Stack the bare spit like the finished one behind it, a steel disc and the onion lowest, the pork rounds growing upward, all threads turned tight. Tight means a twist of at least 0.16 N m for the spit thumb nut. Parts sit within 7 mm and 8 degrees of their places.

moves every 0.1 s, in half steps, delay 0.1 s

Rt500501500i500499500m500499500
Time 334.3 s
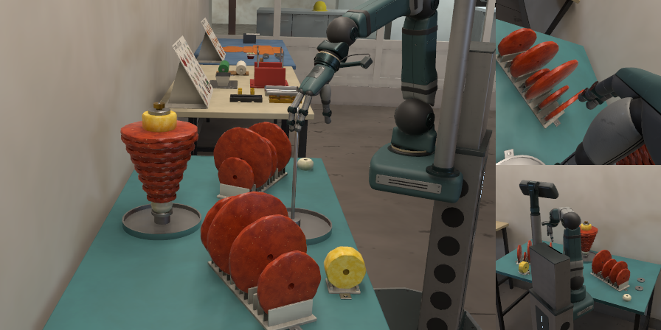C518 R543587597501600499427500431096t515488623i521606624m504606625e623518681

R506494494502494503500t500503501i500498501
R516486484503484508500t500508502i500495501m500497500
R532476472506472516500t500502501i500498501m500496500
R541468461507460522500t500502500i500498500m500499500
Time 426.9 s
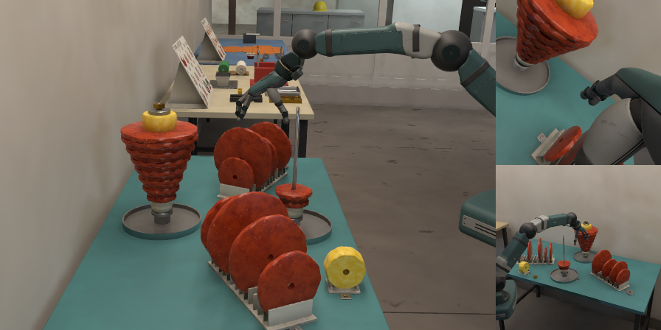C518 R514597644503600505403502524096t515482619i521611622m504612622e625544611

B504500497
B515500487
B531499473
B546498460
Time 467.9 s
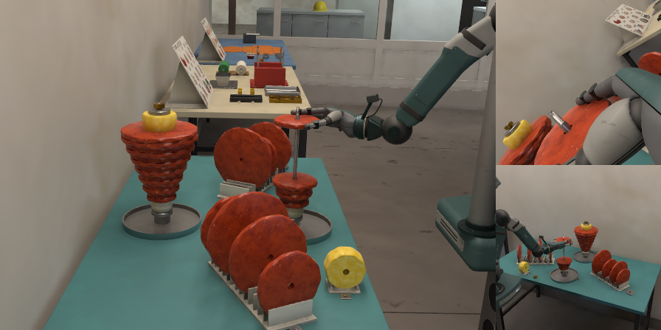C518 R539595619403507476476496597096t514491623i521599626m503612624e641525585

R500616500
R500612500
R500592500
R500570500
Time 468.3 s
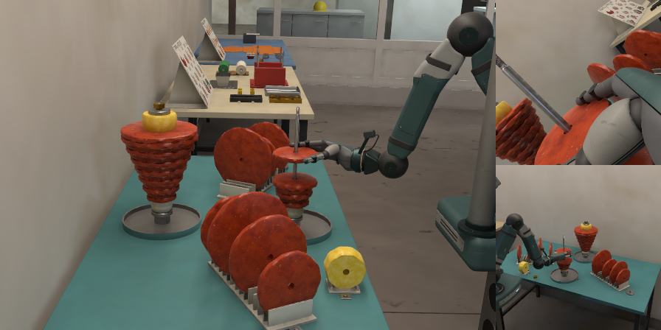C518 R539618619403507476476496597096t514491623i521599626m503612624e622537593

R502548499
R500536500t500508502m502485503
R500520500t500503501i499500500m501495501
Rt500499500i500501500m500501499
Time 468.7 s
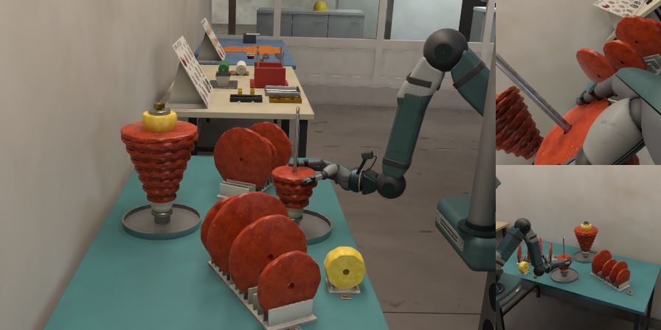C518 R538628619403507476476496597096t514489623i521599626m504612624e616543596

Rt500498500i500504499m499504498
Rt500497499i500507497m499505496
Rt501489495i500518491m499510492
R501500502t500485491i500515493m499509491
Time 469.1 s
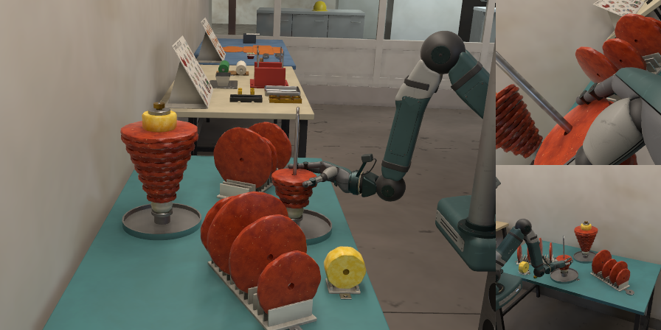C518 R539628619403507476476496597096t514486622i521601626m504615623e616543596

Rt499490494i500513493m500509491
Rt501497497i500505496m500500499
Rt501502501m501495504
hold
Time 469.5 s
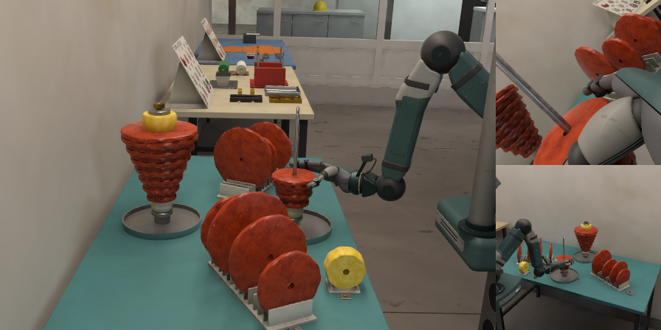C518 R539628619403507476476496597096t514474616i521617618m504625613e616543596

hold
Rm500498501
Rt500501500
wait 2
R522486504500502500500t500497498i500503498m500502498
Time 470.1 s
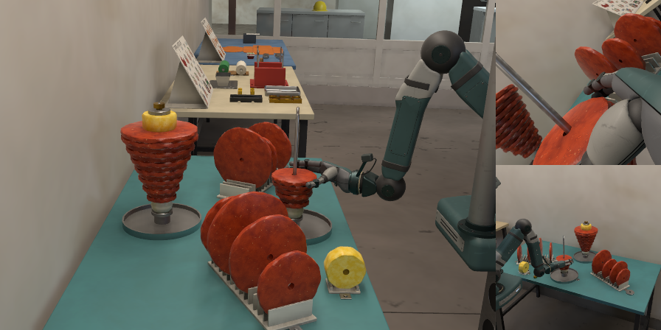C518 R539628619403507476476497597096t515476617i521617617m504618618e616543596

R542470513500506500500
R552458531501510497500m500502499
R544456548500514493500t500502501i500497502m500497502
R523466564498514489500i500499500m500501500
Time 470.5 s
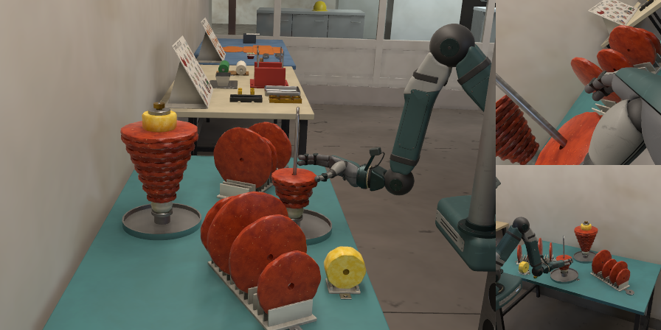C518 R546622624402508481481497598096t515474615i521620615m504620617e625535596

R503476570498514487500t500507503i500497501m500499500
R489484574498512487500t500503502i500497503m500496503
R488484575498512487500t500508505i500492506m500490507
R490482576497512488500i500492506
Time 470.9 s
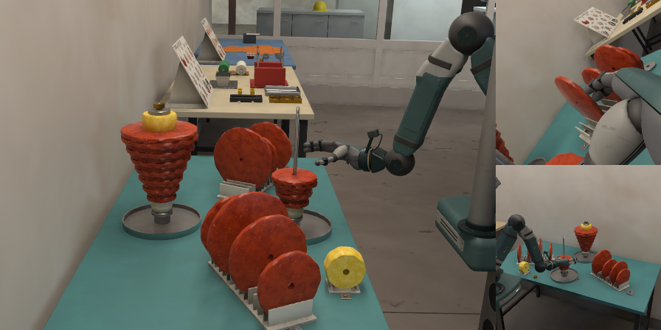C518 R547618636402516489488499599096t515479617i521617617m504618618e631532596

R490482576497512488500t500502501i500499500m500499500
R489484574497510488500i500497502m500495502
R490484576496510486500t500505502i500494503m500495502
R490484576496510486500t500509504i500491504m500493502
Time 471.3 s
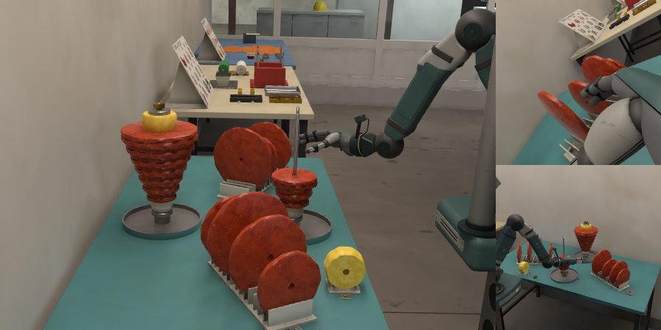C518 R544615653403525496497503600096t515482620i521612621m504610623e636530598

R490484576497510488500t500506502i500496501m500500499
R489484577497508488500t500501500i500496501m500497500
R489484577496508486500t500509501i500492501m500492501
R490484576494508487500t500507501i500492501
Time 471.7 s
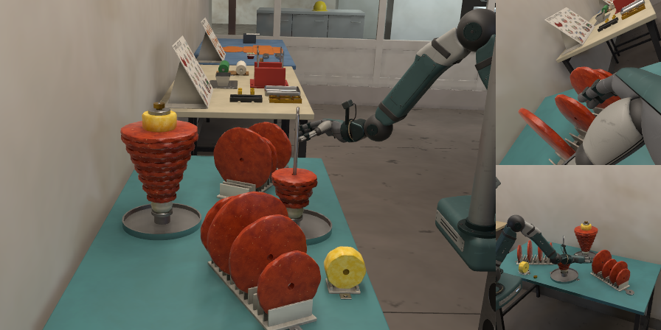C518 R541612668406533501503506600096t515489623i521604624m504606624e637531601

R490484576495508489500i500488501m500488501
R490484576495508489500t500507501i500495500m500494500
R490484576495506489500t500512500i500495500m500490500
R490484576494506487500t500506500i500496500m500495500
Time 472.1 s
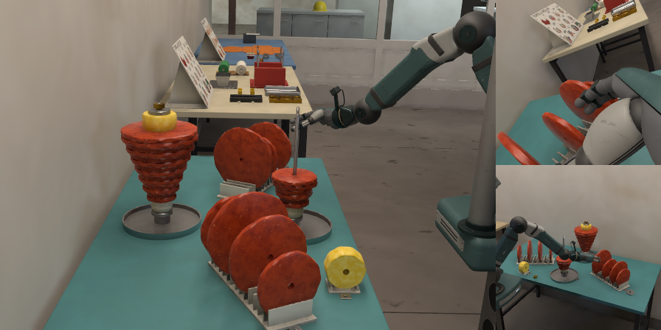C518 R539609683409541504509509599080t515498624i521592626m504594625e636533606

R490484576494506487500t500509500i500490500m500490500
R490484576495506489500i500495500m500495500
R490484576495506489500t500510500i500491500m500495500
R489484577493504490500t500504500i500495500m500495500
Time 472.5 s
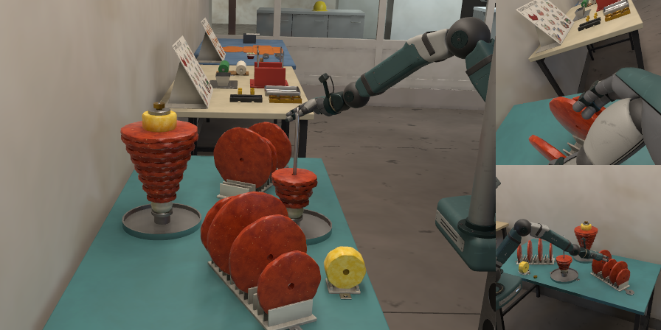C518 R537607697413548505513512598063t515507624i521585626m504585625e634537610

R489484574493504490500t500509500i500495500
R489484574493504490500t500503500i500495500m500495500
R489486574493504490500t500509500i500495500m500490500
R490490576493504490500t500503500i500495500m500495500
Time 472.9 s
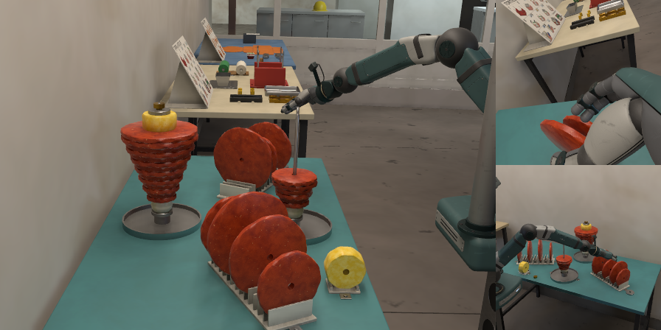C518 R534604712417555505517516597049t515515624i521579626m504580625e630544618

R489500574493504490500t500509500i500495500m500495500
R491532566494502492500t500503500i500494500m500495500
R493564555496502493500t500504500i500494500
R498574533t500500499i500498500m499500500
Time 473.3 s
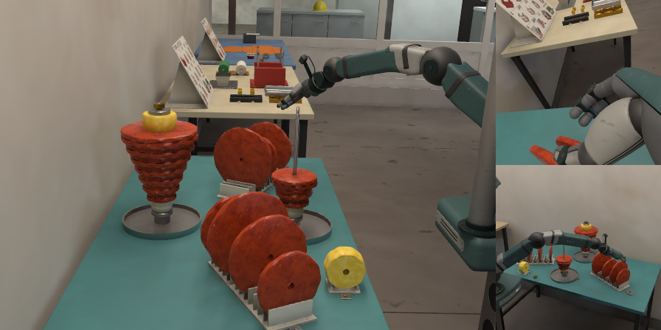C518 R532605726421561504520519596036t515522625i521572626m505573625e625558628

R499562513t500507499i500495499m500499500
R501534502t500502500i500499500m500498500
Rt500505499i500496499m500497499
Rt501509498i500493499m500495499
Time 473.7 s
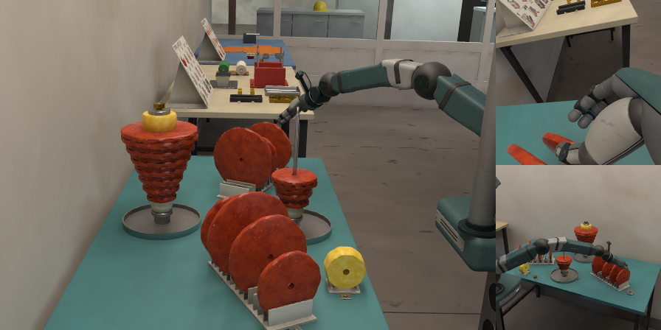C518 R531618730422563504521520596028t515526624i521568625m504569625e623566632

Rt500499500i500501500m500499500
R502504499t500497501
R500524500
R500548500
